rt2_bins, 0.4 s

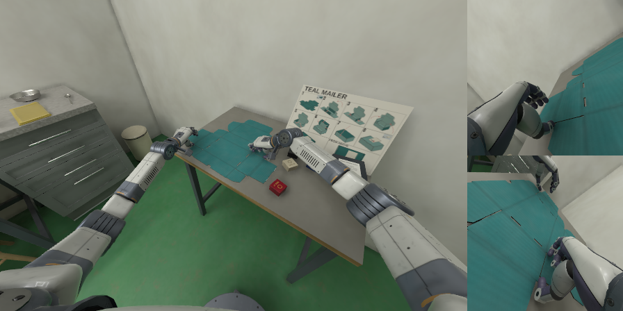R 713 -55 800, 21 1 -98, 50 86 12, 31, tips 15 15 107, 16 79 108, 6 44 75, -9 40 66, -21 39 60. L 764 292 830, 61 -12 -79, -77 16 -62, 40, tips 13 -21 124, 21 -75 125, 4 -76 125, -12 -76 122, -28 -78 109. Base. Head 6 44. Camera 130 9 1341, 72 8 -69, 11 -99 0

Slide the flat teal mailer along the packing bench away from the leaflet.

0 119 130 128 127 129 133 172 129 128 128 128 128 128 128 128 128 128 128 128 128 128 128 111 132 128 127 128 134 118 129 130 128 128 128 128 128 128 128 128 128 128 128 128 128 128 128 128 128 128
